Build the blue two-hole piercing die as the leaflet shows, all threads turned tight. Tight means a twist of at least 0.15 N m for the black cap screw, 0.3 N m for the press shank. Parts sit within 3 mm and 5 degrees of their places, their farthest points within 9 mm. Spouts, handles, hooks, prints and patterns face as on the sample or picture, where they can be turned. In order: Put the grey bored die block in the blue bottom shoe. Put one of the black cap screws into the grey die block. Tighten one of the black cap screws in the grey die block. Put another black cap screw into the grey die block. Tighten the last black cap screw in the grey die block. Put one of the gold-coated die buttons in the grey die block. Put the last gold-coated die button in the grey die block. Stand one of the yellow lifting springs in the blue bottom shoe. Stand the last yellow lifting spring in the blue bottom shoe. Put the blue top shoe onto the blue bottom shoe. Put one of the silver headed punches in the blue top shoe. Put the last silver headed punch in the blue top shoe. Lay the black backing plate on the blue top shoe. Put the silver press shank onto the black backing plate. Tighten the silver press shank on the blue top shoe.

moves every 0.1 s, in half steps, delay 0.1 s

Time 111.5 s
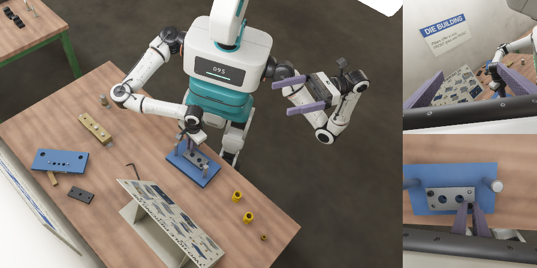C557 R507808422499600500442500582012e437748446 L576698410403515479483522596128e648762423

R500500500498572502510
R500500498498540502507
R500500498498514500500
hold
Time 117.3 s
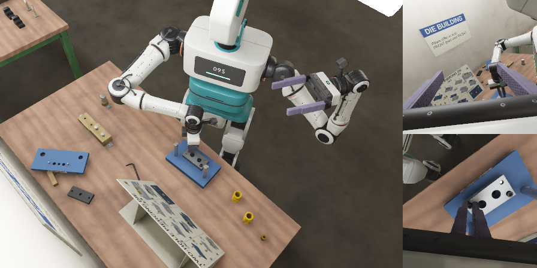C557 R507808422499600500498500400012e436737443 L576698410403515479483522596128e648762423

R500500498498604500500
R500500498498604500500
R500500498496606499500
R500500498496606499500
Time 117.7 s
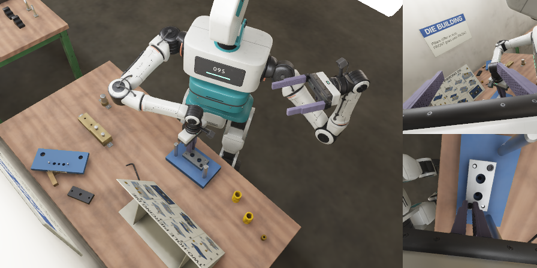C557 R507808422499600500427500431012e436740444 L576698410403515479483522596128e648762423

R500500498498606500500
R500500500500608500500
R500500500500608500500
R500500502500604500500
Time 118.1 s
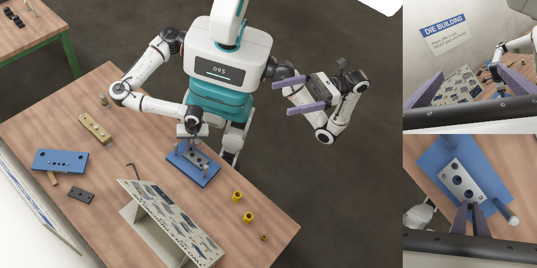C557 R507808422499600499400499504012e436744445 L576698410403515479483522596128e648762423

R502500502498590500500
R502500500500570500500
R502500500500542500500
hold
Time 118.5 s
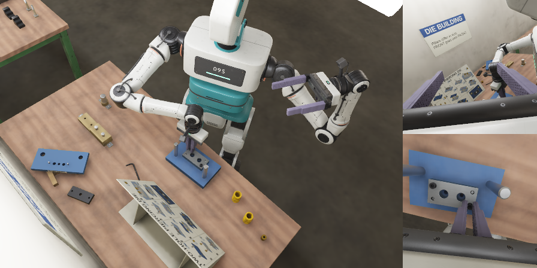C557 R507808422499600499423500564012e437747446 L576698410403515479483522596128e648762423

hold
hold
R500500500
R500500500500500500510
R500500500500500500509
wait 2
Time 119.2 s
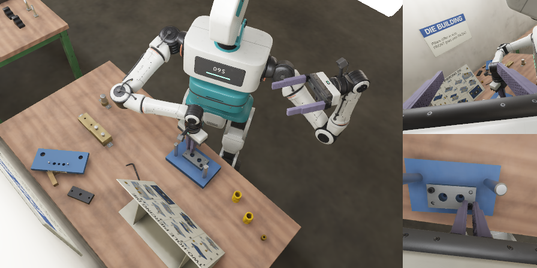C557 R507808422499600499427500569012e437748446 L576698410403515479483522596128e648762423

hold
hold
R500498500
R500484500
R500464500
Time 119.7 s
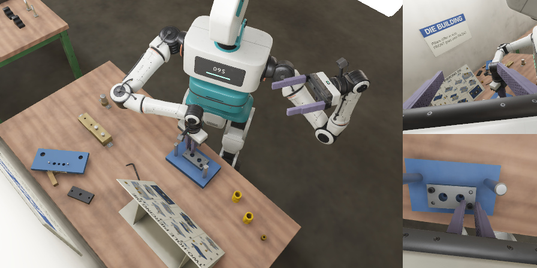C557 R507808422499600499427500569021e437748446 L576698410403515479483522596128e648762423

R498434498496496501500e498454487
R493412493489492502500e492418486
R471410479485488506500e482418499
R447424465485486507521e469440517
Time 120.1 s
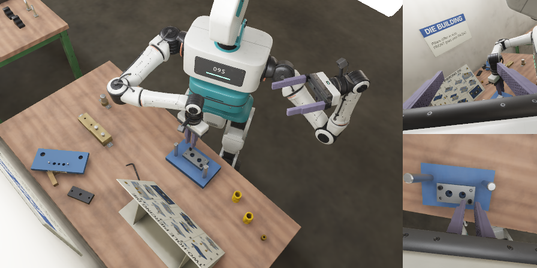C557 R506792420498600493425502566021e436737444 L576698410403515479483522596128e648762423

R425450451485486507500
R413474440483486507500
R409492438483486507500
R407502439484486509500
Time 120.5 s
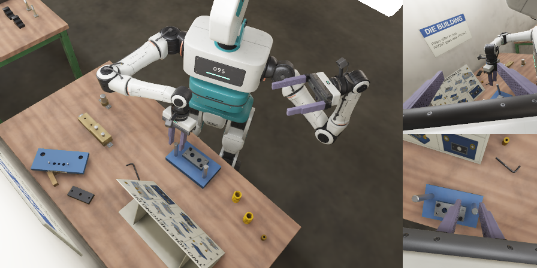C557 R489783409494598480418506557042e427728451 L576698410403515479483522596128e648762423

R407510439484486509500
R409516440484486509500
R411522440484486511500
R413530440482486511500
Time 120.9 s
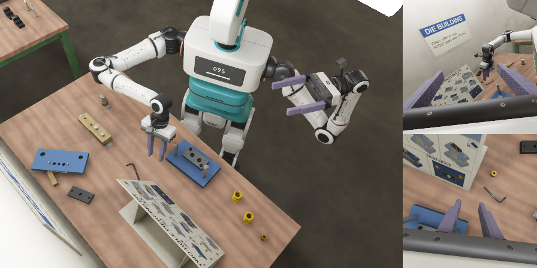C557 R471785398490595470412506548042e417730462 L576698410403515479483522596128e648762423

R414538443482486511500
R416544445484488511500
R422550448484488511500e487516530
R429548451484488511500
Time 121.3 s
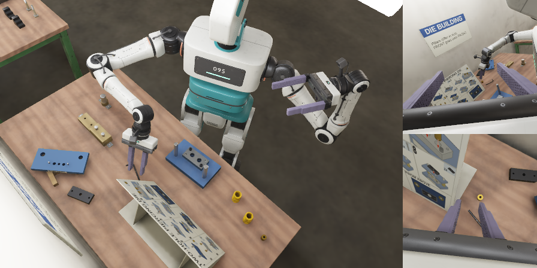C557 R452793385486589457408503538042e413734471 L576698410403515479483522596128e648762423

R447536465488492510500
R467524478493496505500
R486512487496498501500
hold
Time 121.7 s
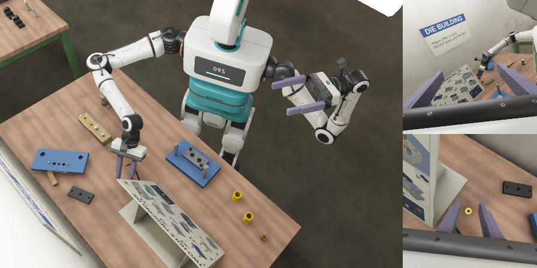C557 R439801377483584449405500532042e411737475 L576698410403515479483522596128e648762423

hold
hold
hold
R502514500
R502530500
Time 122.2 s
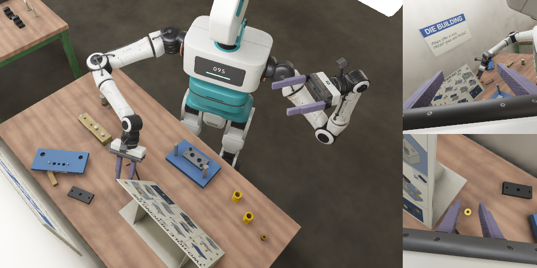C557 R439802377483584448405500532042e411737475 L576698410403515479483522596128e648762423

R500548500
R500556500
R500548502
R502532500
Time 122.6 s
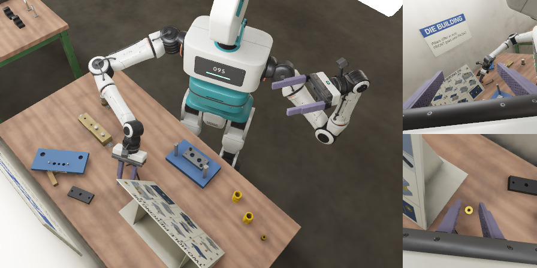C557 R439812377483584449405500531042e412741474 L576698410403515479483522596128e648762423

R500514500
R500504500
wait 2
R500500500500500500460
R500500500500500500460
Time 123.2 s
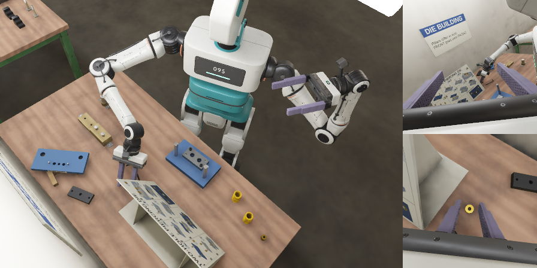C557 R439815377483584449405500532042e413743474 L576698410403515479483522596128e648762423

R500500500500500500460
R500498500500500500462
hold
hold
R500492500
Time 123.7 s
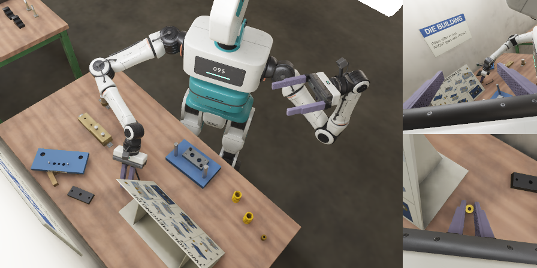C557 R439815377483584449405500532019e413743474 L576698410403515479483522596128e648762423

R500476500
R511456504500498500500e494476501
R532436512500494500500
R553426519500490500500
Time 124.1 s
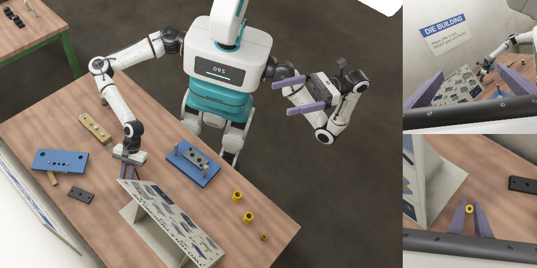C557 R440810377484584448405500531018e412740475 L576698410403515479483522596128e648762423

R569428526500488500500
R578436530500486500500
R584442533502486500500
R590454534502486500500
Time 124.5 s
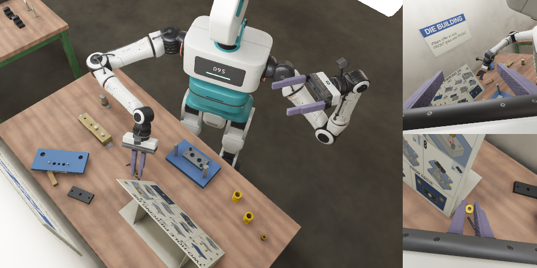C557 R454794382488584446403500522018e411735473 L576698410403515480483522596128e648762423

R596466535500486500500e516484464
R597480537500486500500e524488457
R599490539500486500500e530500452
R599502539500486498500e539506448
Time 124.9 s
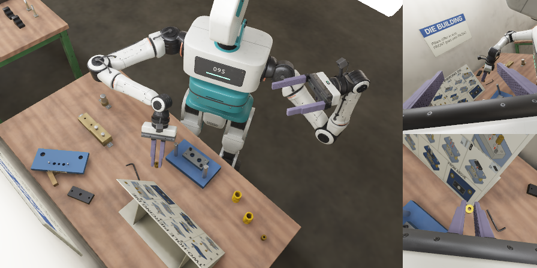C557 R475786390493584446401500512018e415732466 L576697410403515480483522596128e648762423

R599512537502486498500e546510443
R597522537502486500500e551514442
R597530539500486500500
R593536536500486498500
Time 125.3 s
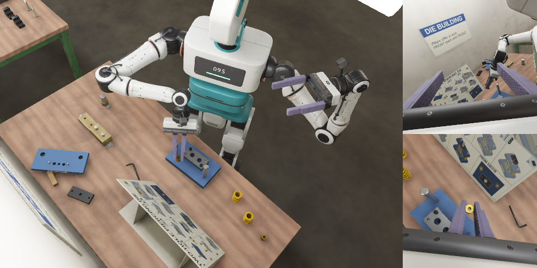C557 R497788399499584446400500501018e425734453 L576698410403515479483522596128e648762423

R588538533500486498500
R568538528500490500500
R538534515500494500500
R515524505
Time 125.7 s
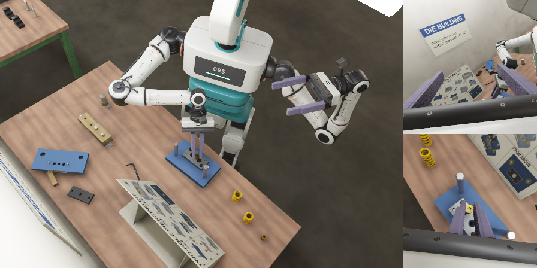C557 R515797406504584446400500492018e438741443 L576698410403515479483522596128e648762423

R504512503
hold
hold
hold
hold
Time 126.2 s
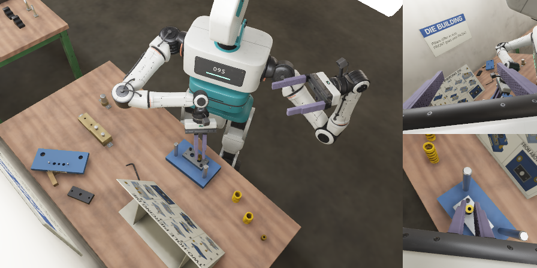C557 R517800407505584446400500491018e439743443 L576698410403515479483522596128e648762423

hold
R498500500
hold
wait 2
R500510500
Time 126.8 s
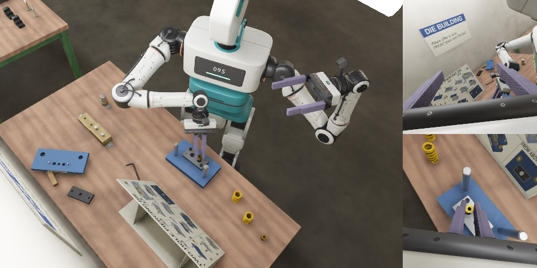C557 R517800406505584446400500491018e439743443 L576698410403515479483522596128e648762423

R502518502498500500500
R500522502
R500520502
R500518500
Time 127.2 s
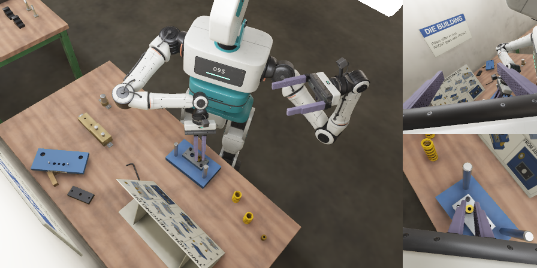C557 R517804407505584445400500491018e439745444 L576698410403515479483522596128e648762423

R500516500
R500510500
hold
hold
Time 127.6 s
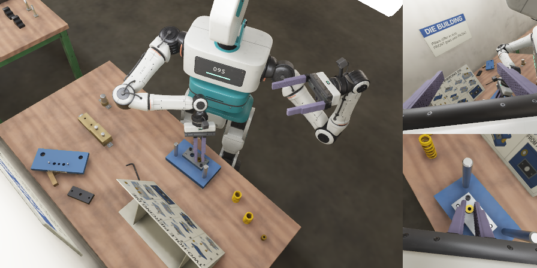C557 R517806407505584445400500491018e439747444 L576698410403515479483522596128e648762423

hold
R498500500500500500510
hold
hold
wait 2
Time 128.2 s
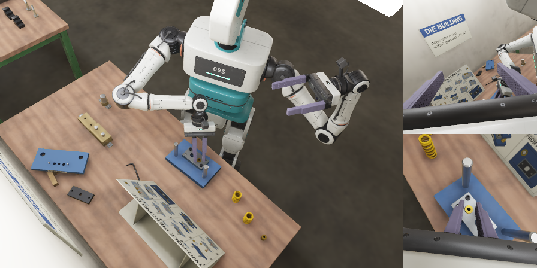C557 R517806407505584445400500491028e438747445 L576698410403515479483522596128e648762423

hold
R502496500
R502484500
R500474500502500500500e499480494
R500480502514500502500e502474490
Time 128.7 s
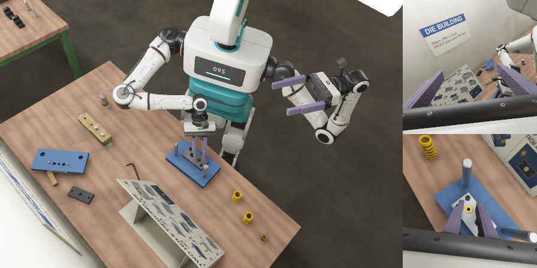C557 R517805407505584445400500491028e439747444 L576698410403515479483522596128e648762423

R500492502528500503472e506476489
R500502502534500502500
R501504504536500502500
R501504506536500504500
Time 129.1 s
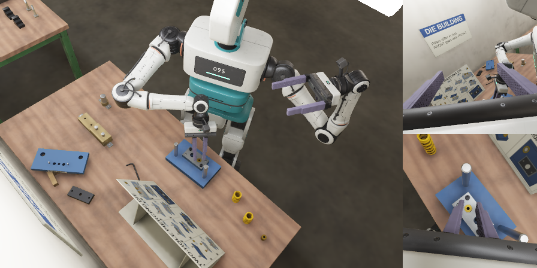C557 R517803407504592461400500491028e440742442 L576698410403515479483522596128e648762423

R499502504536500504500
R499502504534500504500
R499502506532500503500
R501500504524500502500
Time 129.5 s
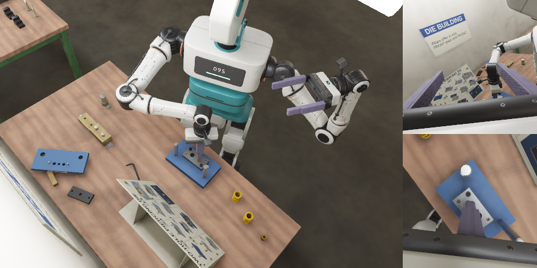C557 R517803408501599487400500491000e444740439 L576698410403515479483522596128e648762423

R502500502514500500500
R500510502
R500520502502500500500
R498524500
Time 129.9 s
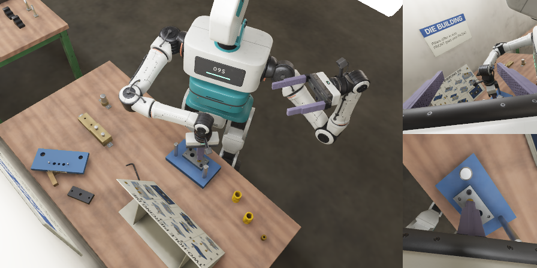C557 R517804409500600500400500491000e447740437 L576698410403515479483522596128e648762423

R500524498
R500524500
R500524500
R500526500
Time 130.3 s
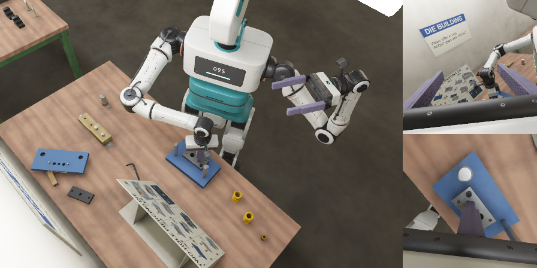C557 R517809409500600500400500491000e448743438 L576697410403515479483522596128e648762423

R500532500
hold
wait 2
R500522500
R500510500
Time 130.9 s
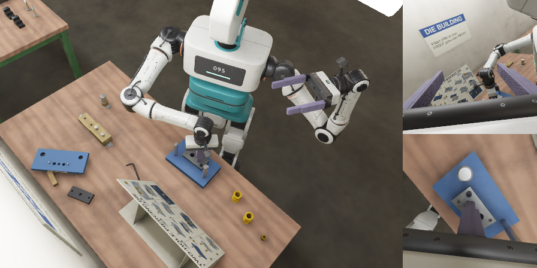C557 R517809409500600500400500491000e448743438 L576698411403515479483522596128e648763423

R500486500
R500464500
R500456500
R500468502
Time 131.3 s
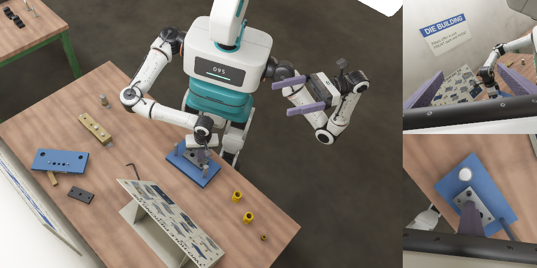C557 R517806409500600500400500491000e448741437 L576698410403515479483522596128e648762423

hold
R500496500
hold
R500500500
hold
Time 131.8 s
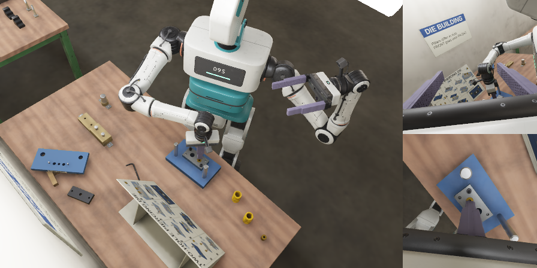C557 R517801409500600500400500491000e447739437 L576698410403515479483522596128e648762423

hold
hold
R502502500
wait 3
B500500504
B500500515
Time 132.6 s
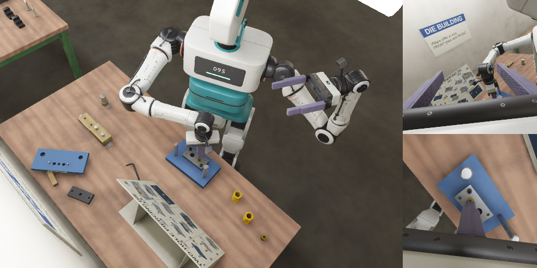C557 R517801409500600500400500491000e448739437 L576698410403515479483522596128e648762423

B500500531
B500500546
R502500500 L504500501 B500500557
B500500565
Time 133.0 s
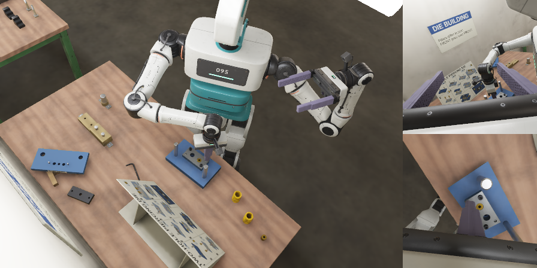C557 R527801407500600500402500480000e453739429 L586698414406515469473522594128e654762432

B500500569
B500500568
B500500563
B500500555
